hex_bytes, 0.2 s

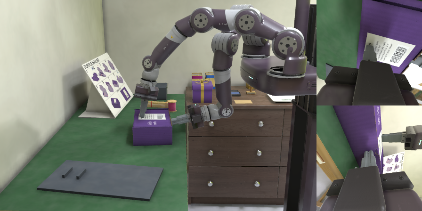R 55 507 1434, -97 23 -3, -23 -97 1, 0. L -79 469 1431, -21 98 0, 98 21 4, 0. Base. Camera 561, -1 29 96, 100 2 0

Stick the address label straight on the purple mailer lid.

800800800800800800F257FA8BB7D9800800800FFF800800800
